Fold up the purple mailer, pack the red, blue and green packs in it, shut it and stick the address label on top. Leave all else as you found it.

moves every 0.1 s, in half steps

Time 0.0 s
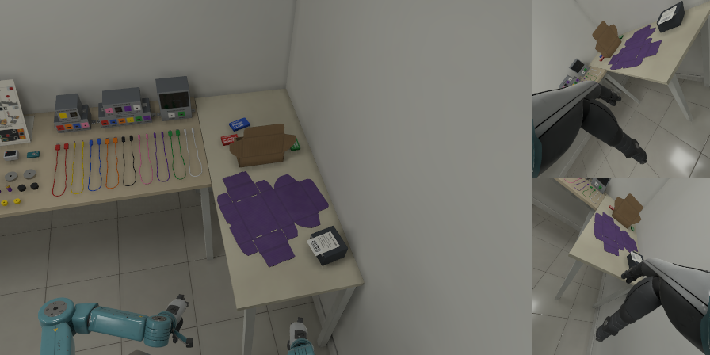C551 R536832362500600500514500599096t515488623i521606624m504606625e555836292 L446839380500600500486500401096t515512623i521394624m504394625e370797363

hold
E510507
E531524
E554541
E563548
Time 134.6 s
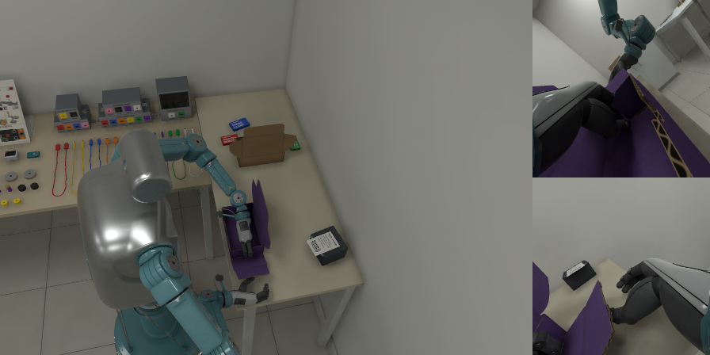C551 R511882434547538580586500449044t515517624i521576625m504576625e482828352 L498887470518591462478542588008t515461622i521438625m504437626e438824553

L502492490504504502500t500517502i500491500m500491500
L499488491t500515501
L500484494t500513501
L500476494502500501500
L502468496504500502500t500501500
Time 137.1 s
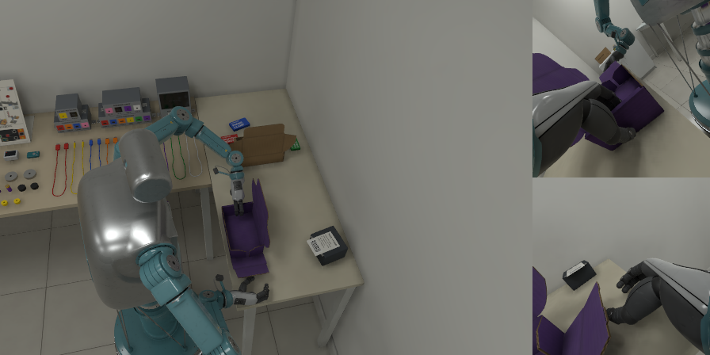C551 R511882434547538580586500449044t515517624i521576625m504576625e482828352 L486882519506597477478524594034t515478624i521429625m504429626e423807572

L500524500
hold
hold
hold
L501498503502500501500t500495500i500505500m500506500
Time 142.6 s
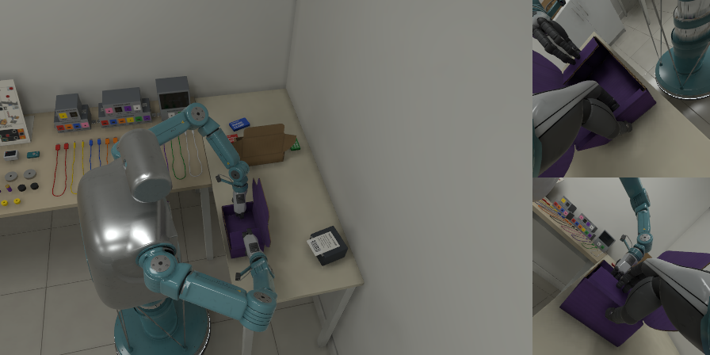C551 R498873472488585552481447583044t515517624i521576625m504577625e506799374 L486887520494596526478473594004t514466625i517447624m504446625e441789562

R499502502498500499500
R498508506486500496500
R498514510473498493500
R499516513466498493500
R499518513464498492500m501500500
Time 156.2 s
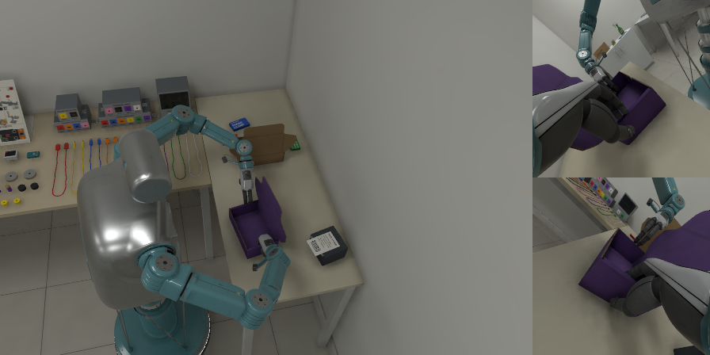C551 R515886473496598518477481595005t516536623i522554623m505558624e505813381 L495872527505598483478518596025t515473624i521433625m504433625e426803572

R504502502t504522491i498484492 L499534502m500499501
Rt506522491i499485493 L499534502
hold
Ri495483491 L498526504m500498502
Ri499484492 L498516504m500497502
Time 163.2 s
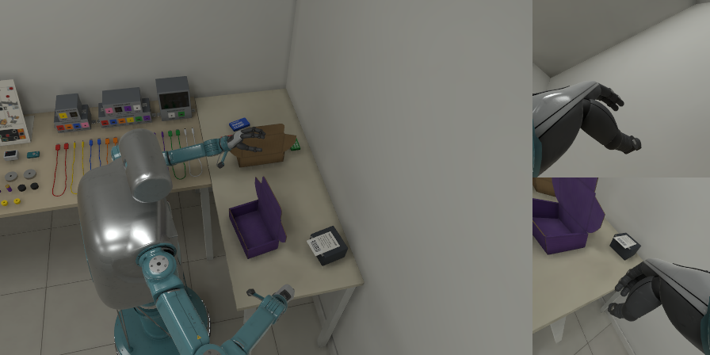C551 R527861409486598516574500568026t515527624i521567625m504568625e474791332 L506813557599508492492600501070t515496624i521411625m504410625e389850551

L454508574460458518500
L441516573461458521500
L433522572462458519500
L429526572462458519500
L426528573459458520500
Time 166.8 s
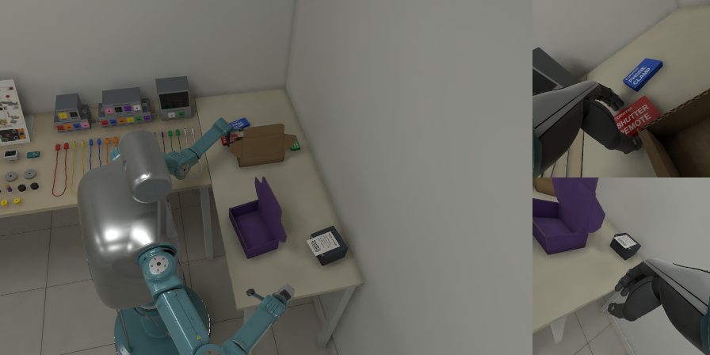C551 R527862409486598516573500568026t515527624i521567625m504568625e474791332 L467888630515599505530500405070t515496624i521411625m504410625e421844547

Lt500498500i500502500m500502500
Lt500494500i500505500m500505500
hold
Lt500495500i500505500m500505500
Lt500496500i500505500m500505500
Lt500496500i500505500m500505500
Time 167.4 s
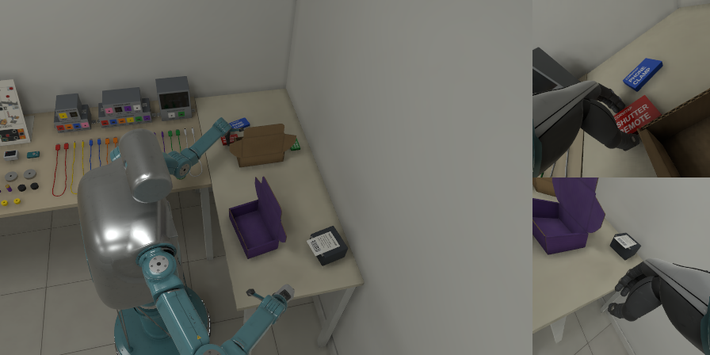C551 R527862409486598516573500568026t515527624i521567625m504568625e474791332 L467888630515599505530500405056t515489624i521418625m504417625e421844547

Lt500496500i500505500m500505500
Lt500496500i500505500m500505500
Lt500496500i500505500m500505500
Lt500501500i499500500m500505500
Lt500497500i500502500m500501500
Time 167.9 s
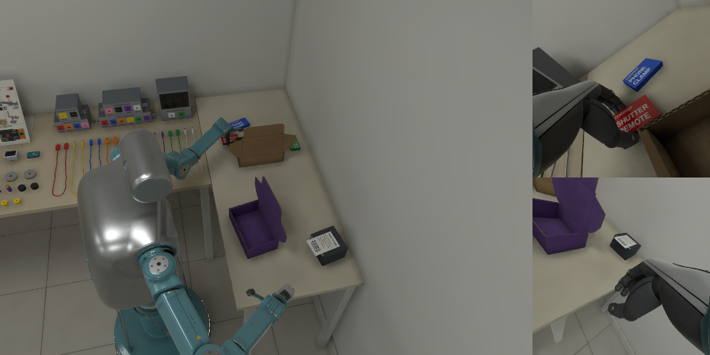C551 R527862409486598516573500568026t515527624i521567625m504568625e474791332 L467888630515599505530500405050t515488624i521423626m504423626e421844547

Lt500492499i500504499
Lt501486499i500508499m500502499
hold
Lt501487499i500508499m500505499
Li500509499
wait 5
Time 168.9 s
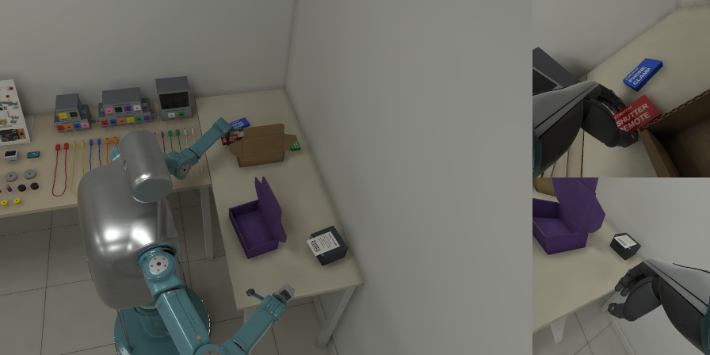C551 R527862409486598516573500568026t515527624i521567625m504568625e474791332 L467888630515599505530500405047t515485625i521424625m504423625e421844547

L500486500
L500468500
L500448500
L500434500
L500448500
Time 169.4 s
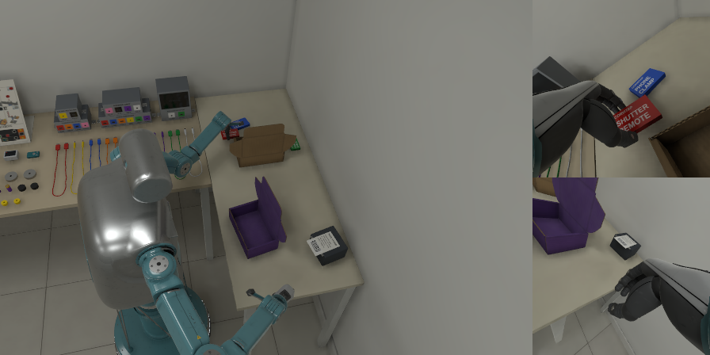C551 R527862409486598516573500568026t515527624i521567625m504568625e474791332 L467877630515599505530500405047t515485625i521424625m504423625e422843548

hold
L500498500
hold
hold
L495456507505506498500
L489412515512512498500
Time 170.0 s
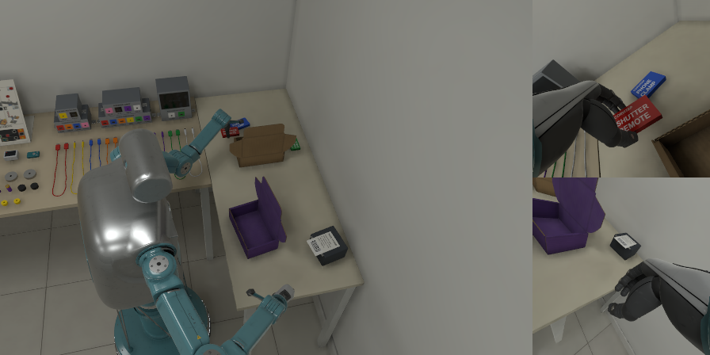C551 R527862409486598516573500568026t515527624i521567625m504568625e474791332 L467875630515599505530500405047t515485625i521424625m504423625e422843548

L486388518514516497500e486490524
L486390518512516496500
L489392517512514496500
L489396515514514497500
L491404505514514497500
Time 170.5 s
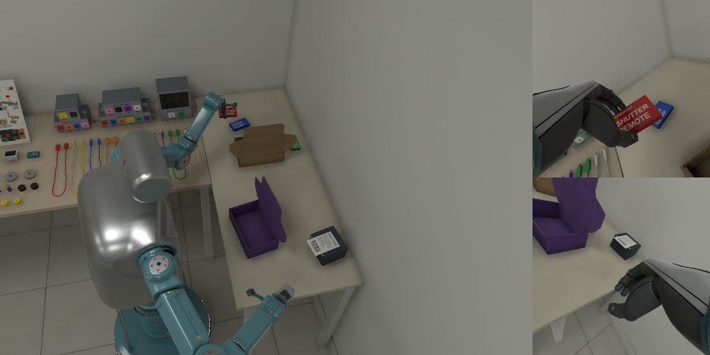C551 R527862409486598516573500568026t515527624i521567625m504568625e474791332 L464844636519597516516513402047t515485625i521424625m504423625e420839554

L493412495512514496500
L498422484512516496500
L501434470512518496500
L504448458507524494500
L509458447500532489500
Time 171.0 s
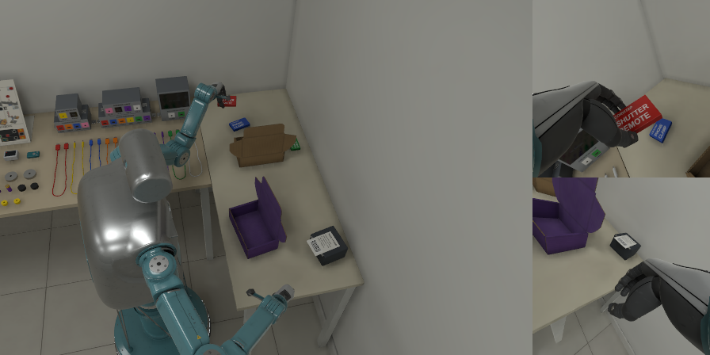C551 R527862409486598516573500568026t515527624i521567625m504568625e474791332 L464826632525594522503522403047t515485625i521424625m504423625e420837556

L512468436497538486500
L514478424497538486500
L517490412497538486500
L521498403495538485500
L525502398495540485500
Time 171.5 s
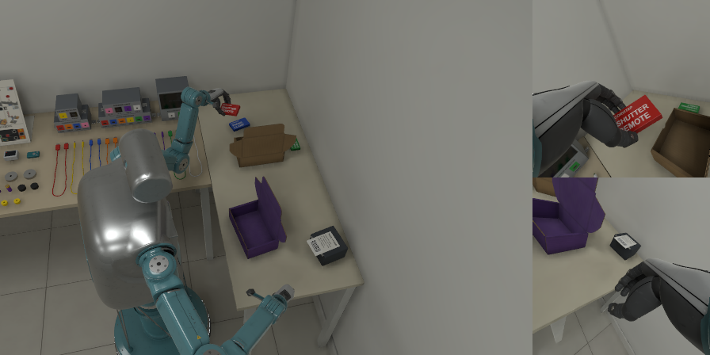C551 R527862409486598516573500568026t515527624i521567625m504568625e474791332 L469820609543590508471522407047t515485625i521424625m504423625e419843550

L526506396495540485500
L527506394497538486500e493530458
L526506396497538486500e475530470
L526508396495540485500e461530479
L526512396495540485500e458528481
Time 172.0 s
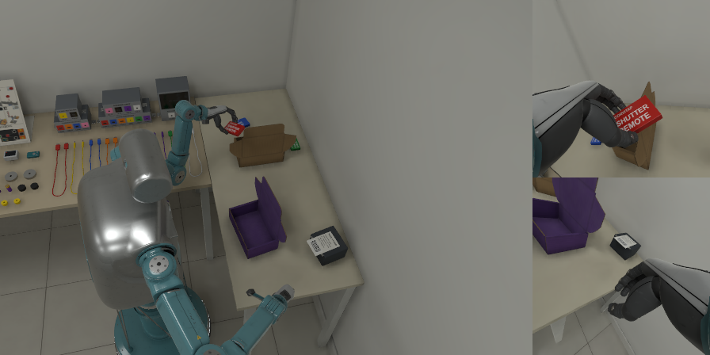C551 R527862409486598516573500568026t515527624i521567625m504568625e474791332 L476821581554583489444526422047t515485625i522424625m504423625e415851541

L527516399495540487500e452528480
L528522401495538487500e457526473
L529528404496536490500e454524476
L529534404498530495500e464522472
L530538406504520506500e472512484
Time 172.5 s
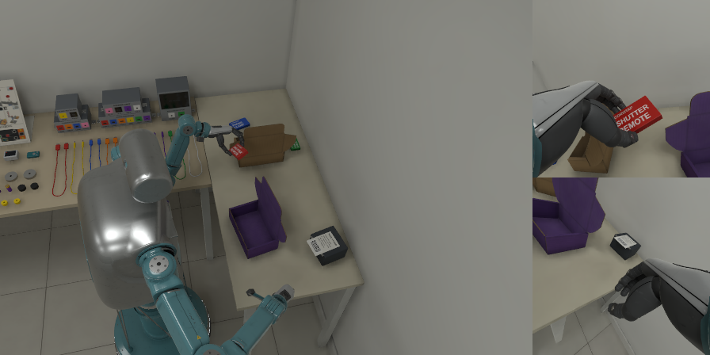C551 R527862409486598516573500568026t515527624i521567625m504568625e474791332 L483827555555578470424531442047t515485625i522424625m504423625e404857535

L530542406508512516500e485504494
L530550411510508522500e501502492
L532556413510506522500e511504483
L532560413510506522500e510500496
L531564415510506524500e513498495
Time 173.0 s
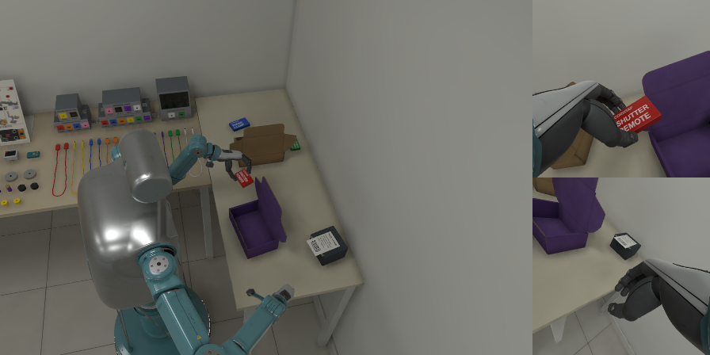C551 R527862409486598516573500568026t515527624i521567625m504568625e474791332 L490840532538589474416522451047t515485625i522424625m504423625e404858532

L530566417510506524500e521496496
L531566415510506522500e528496494
L531568415510508522500e536492497
L531568415510508522500e541488495
L529568419510506522500e549480503
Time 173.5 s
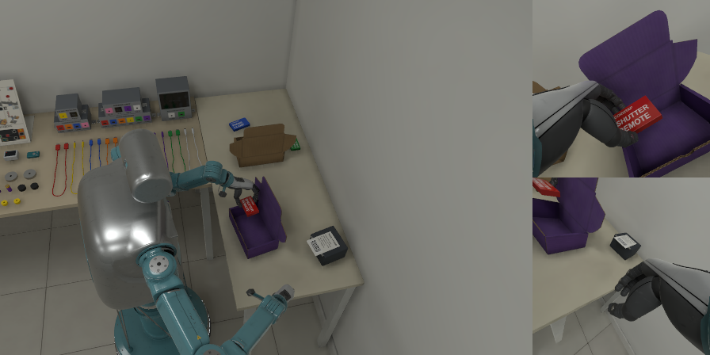C551 R527862409486598516573500568026t515527624i521567625m504568625e474791332 L497858510517597481410508457047t515485625i522424625m504423625e412857531

L527568429509506521500e548478509
L518576456506504516500e524490506
L511584479e493504497
L504584495
L501578503
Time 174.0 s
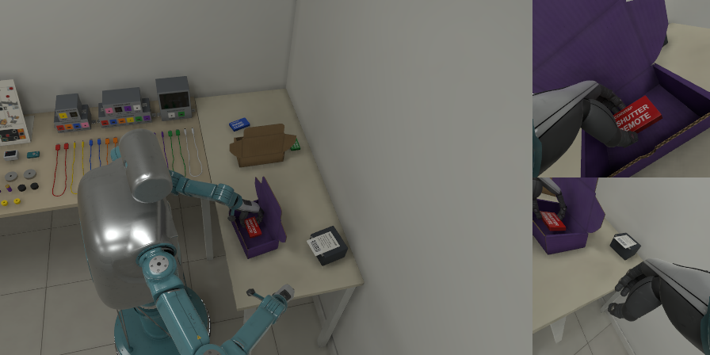C551 R527862409486598516573500568026t515527624i521567625m504568625e474791332 L501877500506599486408500460047t515485625i522424625m504423625e416855531

L500558504
L501538503
L499518502
hold
hold
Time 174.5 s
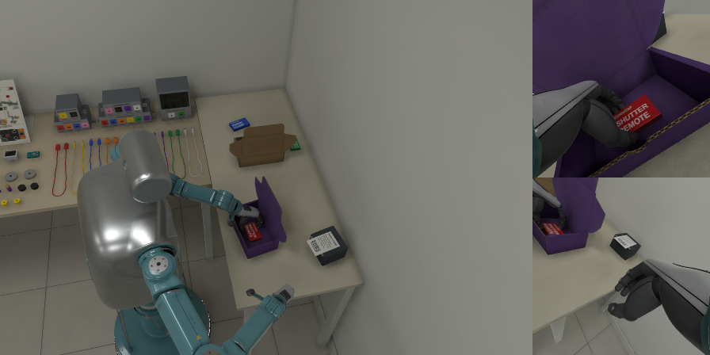C551 R527862409486598516573500568026t515527624i521567625m504568625e474791332 L502887500507599486408501460047t515485625i522424625m504423625e412857531

L500504500
hold
Lt501494499i499504499m500502499
Lt501500500i500500501m500501500
Lt500501500i500499500m500499500
Lt500501500i500498500m500498500
Lt500502500i500498499m500497500
Lt500502500i500497500m500496501
Lt500508500i500491500m500489501
Lt500508500i500490500m500485501
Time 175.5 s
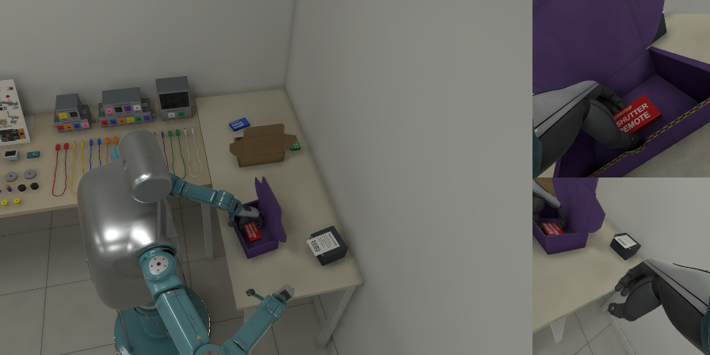C551 R527862409486598516573500568026t515527624i521567625m504568625e474791332 L502887500507599486408501460053t515489625i521420625m504422625e412857531

Lm500484500
Lt500502500m500487500
Lm500491500
hold
Lm499497500
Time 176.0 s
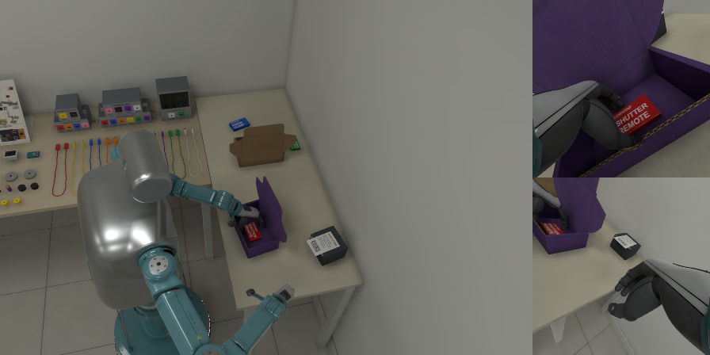C551 R527862409486598516573500568026t515527624i521567625m504568625e474791332 L502887500507599486408501460072t515496625i521411625m504405625e412857530

Lm499499501
Lm499501501
Lm500502501
Lm500503501
Lm500504500
L498490499m500505500
L499468497m500505500
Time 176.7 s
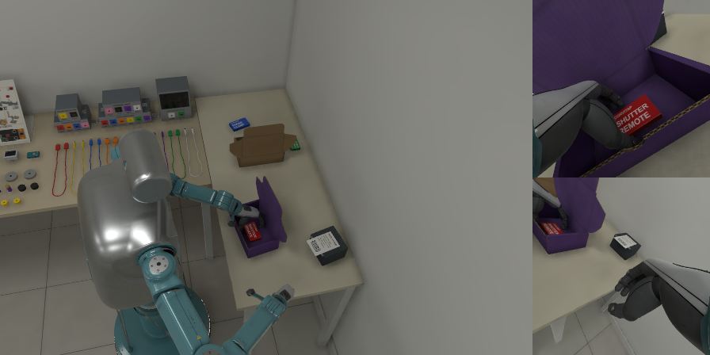C551 R527862409486598516573500568026t515527624i521567625m504568625e474791332 L502887500507599486408501460071t515496625i521411625m504408625e412857531

L498436495
L494414493
L481420509500494500500e520488510
L462450540499482502500e491496522
L446476568499474502500e461504531
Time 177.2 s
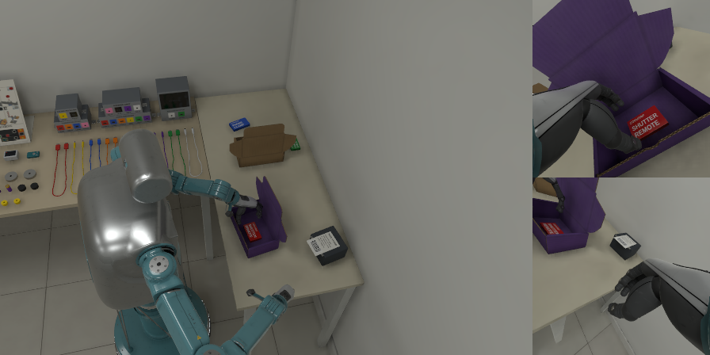C551 R527862409486598516573500568026t515527624i521567625m504568625e474791332 L498870503507599486411500455070t515496625i521411625m504411625e415855533

L438490582497470503500e442506535
L434494587497468503500e435502536
L433496589497468501500e433500535
L433496589499468502500e432498534
L433496589498468504500
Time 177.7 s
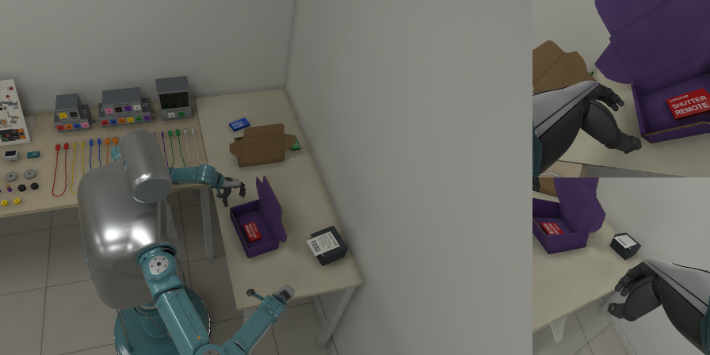C551 R527862409486598516573500568026t515527624i521567625m504568625e474791332 L481868525510598486427498432070t515496625i521411625m504411625e399855542

L433496589498470504500
L433498589499470502500
L435496590499468502500
L435496590499468502500
L433496589497468503500e434476523
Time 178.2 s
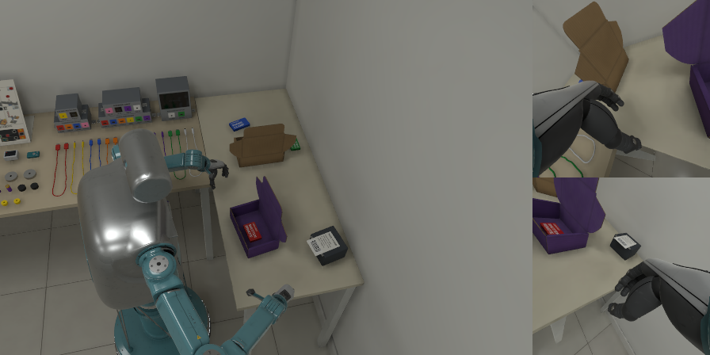C551 R527862409486598516573500568026t515527624i521567625m504568625e474791332 L463867549513598487449495414070t515496625i521411625m504411625e381852548

L433496589497470501500
L433496589499468502500
L433496589498468504500
L434496587498468504500
L433498589499470502500
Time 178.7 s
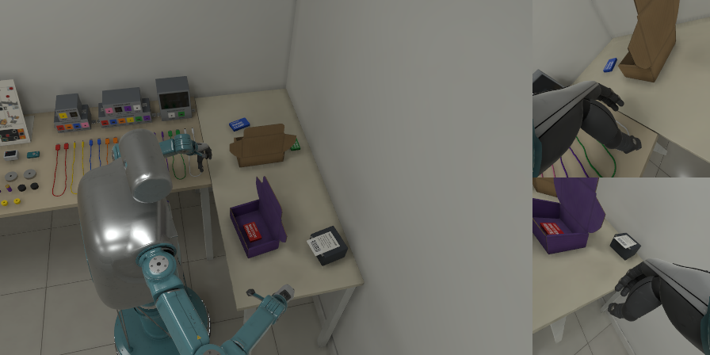C551 R527862409486598516573500568026t515527624i521567625m504568625e474791332 L447866570515598488472492404070t515496625i521411625m504411625e365846550

L433500589499468502500
L432502586498464504500
L432502586500458506500e485490505
L432504586501452509500e495488511
L432504586502450510500
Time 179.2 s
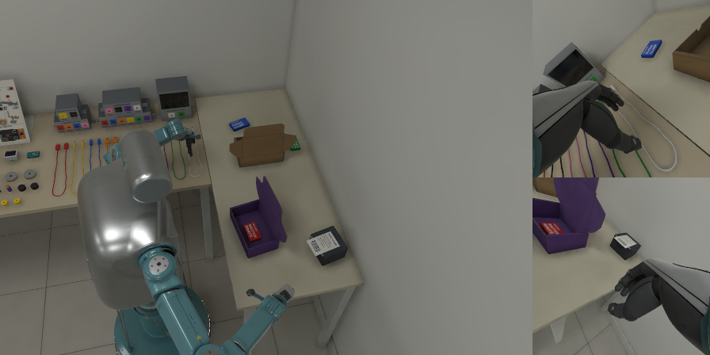C551 R527862409486598516573500568026t515527624i521567625m504568625e474791332 L428866595515599492509491401070t515496625i521411625m504411625e359844550

L432504585502448512500
L432506585502448512500
L432508586502448512500
L432508586502448512500e517482531
L432508586502448512500e521478537
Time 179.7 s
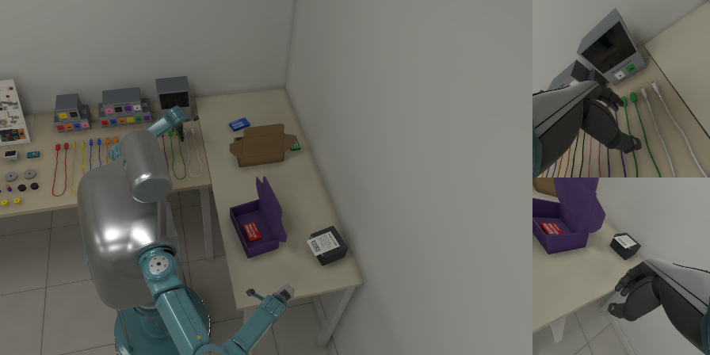C551 R527862409486598516573500568026t515527624i521567625m504568625e474791332 L410868617508600498554494416070t515496625i521411625m504411625e363841556

L432508586502448512500e527476539
L432508586502448512500e535472541
L446506567502458510500e529474534
L473502534
hold
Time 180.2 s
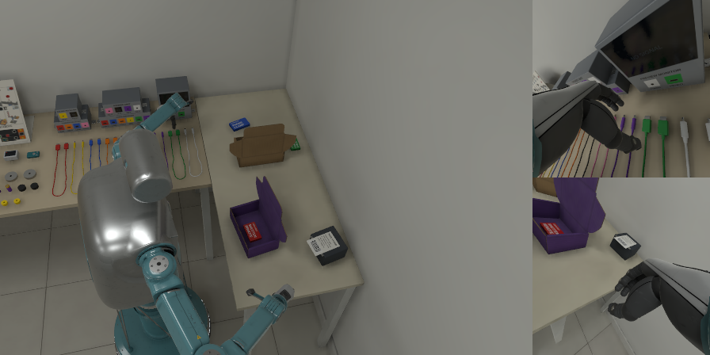C551 R527862410486598516573500568026t515527624i521567625m504568625e474791332 L395869635500600499581499442070t515496625i521411625m504411625e370835564

hold
hold
hold
hold
B501502496
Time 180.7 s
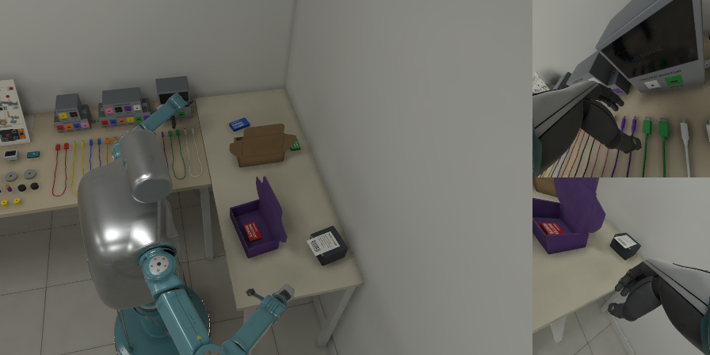C551 R527862409486598516573500568026t515527624i521567625m504568625e474791332 L395869635500600500581500441070t515496625i521411625m504411625e370835564

B505509485
B511519469
B516528454
B520534442
B524538434
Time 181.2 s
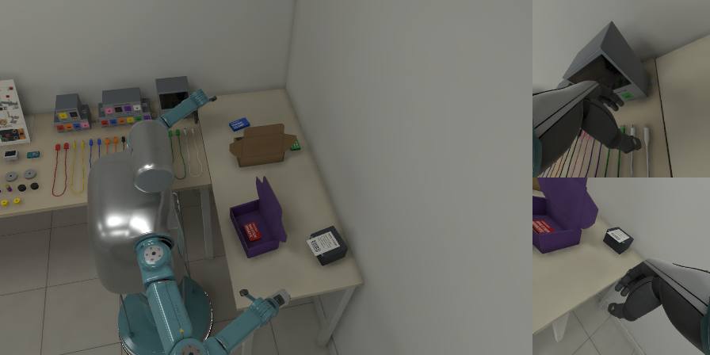C551 R522861405489598518583500555026t515527624i521567625m504568625e460791335 L427869648500600500571500429070t515496625i521411625m504411625e388835580

B525540431
B524539433
B522536438
B519530448
B514523461
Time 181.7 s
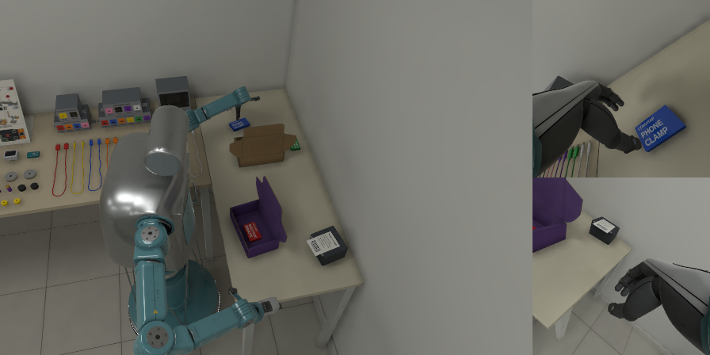C551 R515862400493598520594500535026t515527624i521567625m504568625e437791346 L478869658500600500553500415070t515496625i521411625m504411625e425835601

B508514476
hold
L498498498
hold
hold
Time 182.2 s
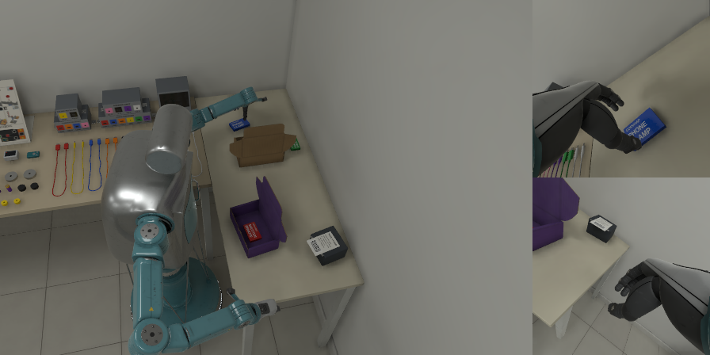C551 R514862398493598520595500532026t515527624i521567625m504568625e434791349 L484869658500600500550500414070t515496625i521411625m504411625e432835604

hold
hold
hold
L496538504500498500500
L492572508500496500500
L492576508
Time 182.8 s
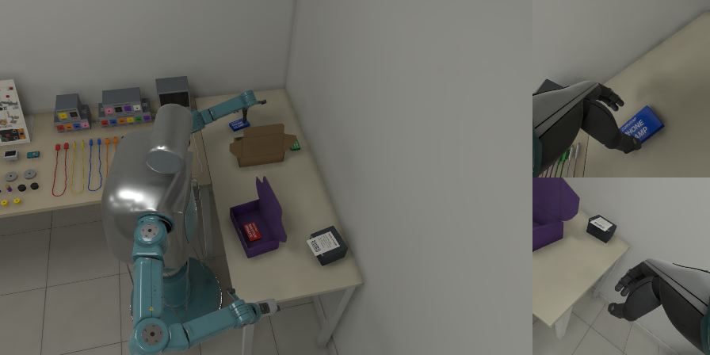C551 R514862399493598520595500532026t515527624i521567625m504568625e434791349 L483874659500600500551500414070t515496625i521411625m504411625e432837602

L496556506
L498544502
L500536500
L500522500
hold
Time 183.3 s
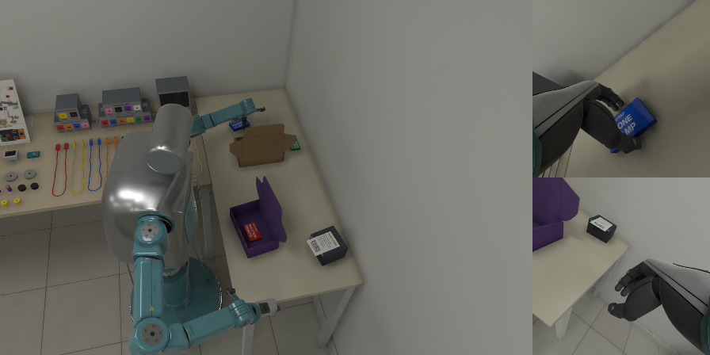C551 R514862399493598520595500532026t515527624i521567625m504568625e434791349 L482888660500600500552500414070t515496625i521411625m504411625e433840600

hold
hold
Lt500499500i500504500m500503500
Lt500496500i500506500m500505500
Lm500505500
Lt500496500i500506500m500505500
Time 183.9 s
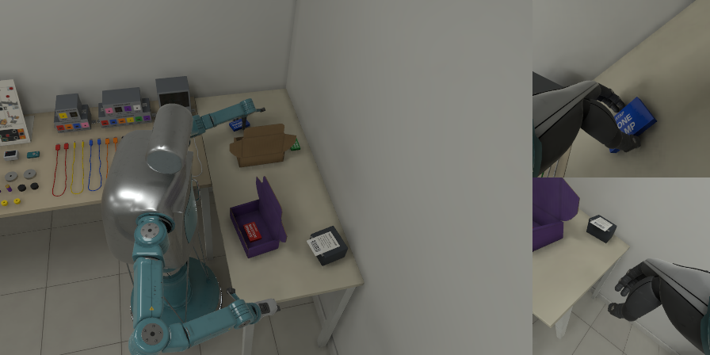C551 R514862399493598520595500532026t515527624i521567625m504568625e434791349 L482888660500600500552500414061t515492625i521417625m504415625e433840600

Lt500496500i500505500m500505500
Li500505500m500505500
Lt500496500i500505500m500505500
Lt500496500i500505500m500505500
Lt500501500i499500500m500505500
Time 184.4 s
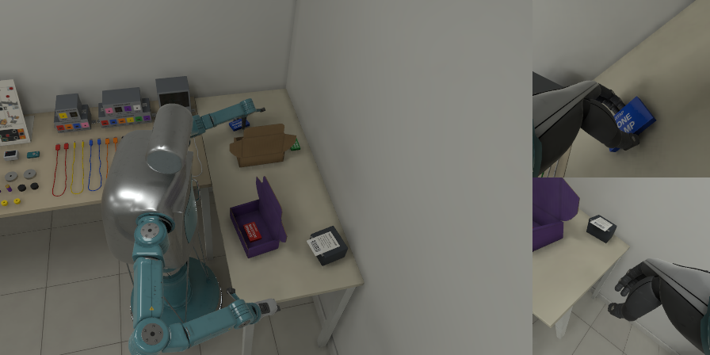C551 R514862399493598520595500532026t515527624i521567625m504568625e434791349 L482888660500600500552500414052t515490625i521423625m504422626e433840600

Lt500499500i499500500m500501500
Lt500494500i500503500
Lt500488499i500506499m500502499
Lt500487499i500508499m500504499
hold
Lt501487499i500509499m500506499
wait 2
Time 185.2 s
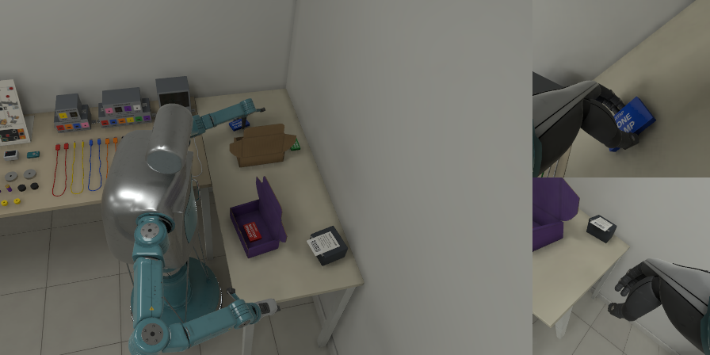C551 R514862399493598520595500532026t515527624i521567625m504568625e434791349 L482888660500600500552500414050t515488625i521424625m504423625e433840600

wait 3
L500496500
L500482500
L500464500
L502444500
L500434500
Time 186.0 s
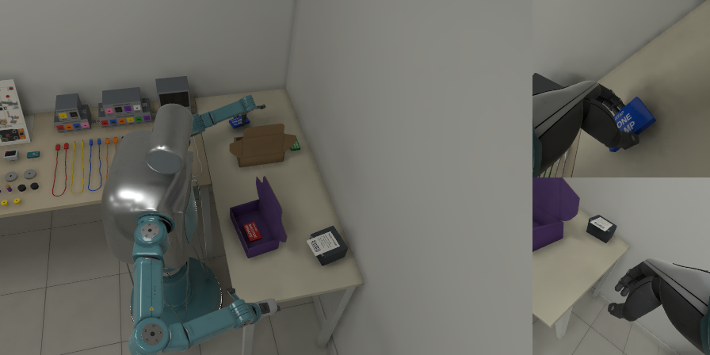C551 R514862399493598520595500532026t515527624i521567625m504568625e434791349 L482883660500600500552500414050t515488625i521424625m504423625e432838601

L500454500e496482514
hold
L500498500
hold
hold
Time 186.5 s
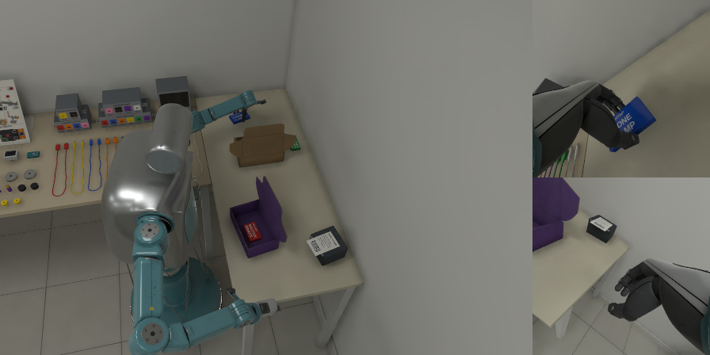C551 R514862399493598520595500532026t515527624i521567625m504568625e434791349 L482875660500600500552500414050t515488625i521424625m504423625e432836603

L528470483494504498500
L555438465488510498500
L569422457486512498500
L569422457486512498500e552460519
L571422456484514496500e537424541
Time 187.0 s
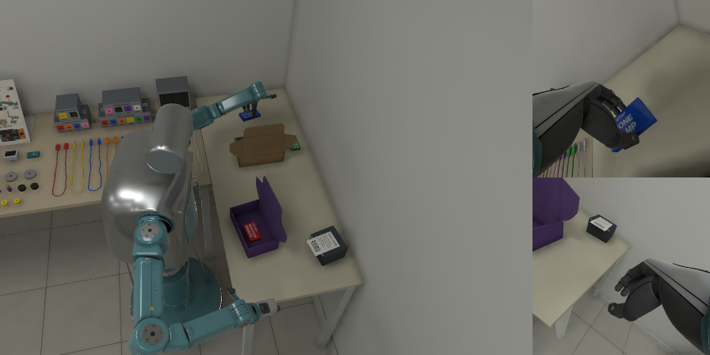C551 R514862399493598520595500532026t515527624i521567625m504568625e434791349 L497859650501599490544491411050t515488625i521424625m504423625e441831605

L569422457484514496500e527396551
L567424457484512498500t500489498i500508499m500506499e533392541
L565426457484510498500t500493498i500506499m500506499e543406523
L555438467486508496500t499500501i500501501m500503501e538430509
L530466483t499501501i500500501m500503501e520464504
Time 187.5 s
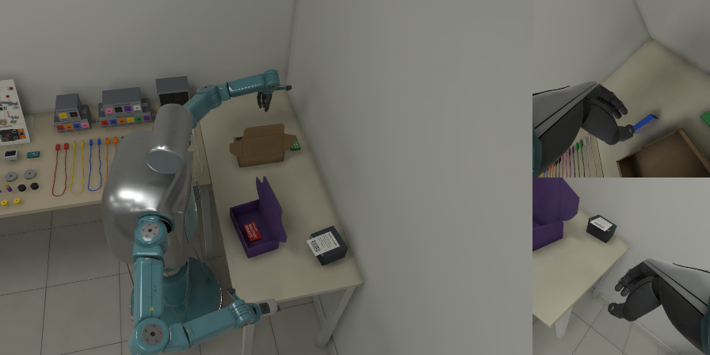C551 R514862399493598520595500532026t515527624i521567625m504568625e434791349 L513841640501598478535479409025t516474623i521435624m504432625e451807613

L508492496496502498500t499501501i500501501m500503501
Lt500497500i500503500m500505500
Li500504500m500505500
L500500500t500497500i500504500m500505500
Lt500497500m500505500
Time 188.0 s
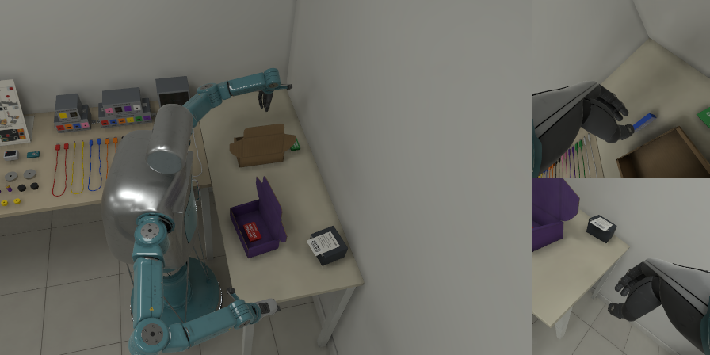C551 R514862399493598520595500533026t515527624i521567625m504568625e434791349 L513841640502597477534478409018t516471624i521439625m504439625e451806614

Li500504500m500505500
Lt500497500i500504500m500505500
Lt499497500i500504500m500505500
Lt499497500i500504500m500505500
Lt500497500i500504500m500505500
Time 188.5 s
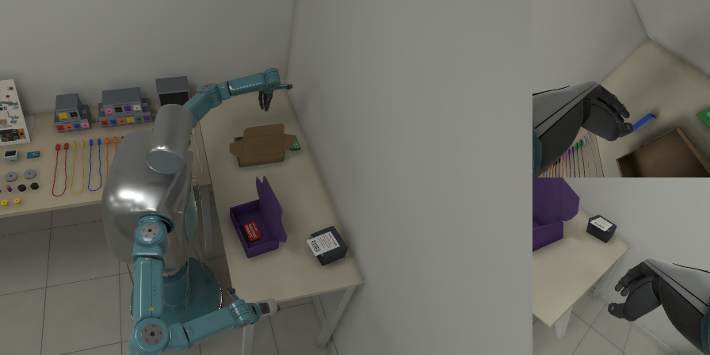C551 R514862399493598520595500532026t515527624i521567625m504568625e434791349 L513841640502597477534478409007t515467624i521444625m504446625e451806614

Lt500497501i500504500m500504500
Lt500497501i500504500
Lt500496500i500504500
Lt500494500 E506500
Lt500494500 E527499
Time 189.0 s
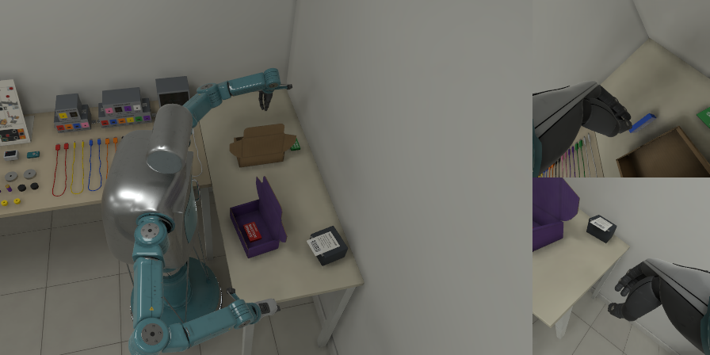C551 R514862399493598520595500532026t515527624i521567625m504568625e434791349 L513841640502597477534478409000t515462625i521449625m504449625e451806614

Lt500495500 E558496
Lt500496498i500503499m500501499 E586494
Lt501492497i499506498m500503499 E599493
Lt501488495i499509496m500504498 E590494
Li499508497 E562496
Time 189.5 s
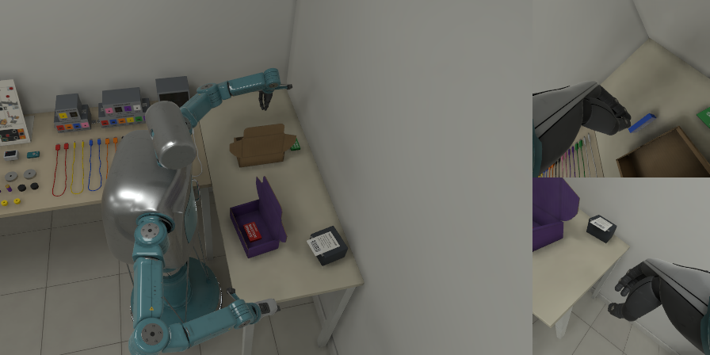C551 R514862399493598520595500532026t515527624i521567625m504568625e434791349 L513841640502597477534478409000t514458624i521450625m504451625e451806614

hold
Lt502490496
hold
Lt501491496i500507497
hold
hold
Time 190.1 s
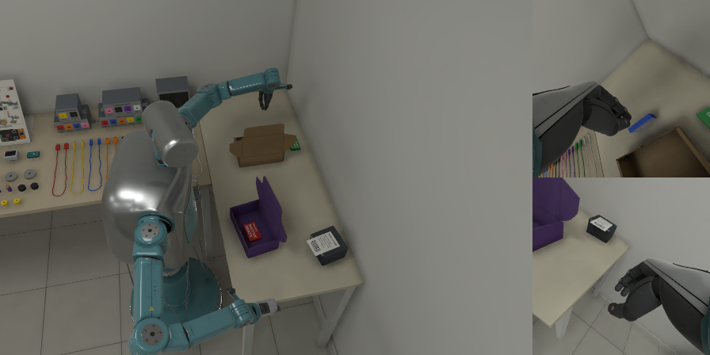C551 R514862399493598520595500532026t515527624i521567625m504568625e434791349 L513841640502597477534478409000t514458623i522450625m504451624e451806614

L495514502504500500500t501492497i499505498e490494506
L491528504506502501500t500500499i500498500m500495501e476488510
L486534504508502502500t500520502i502480503m499482503
L486534504509502500500t500532502i501466502m499464502
L489536503509502500500t500536501i501465501m500465500
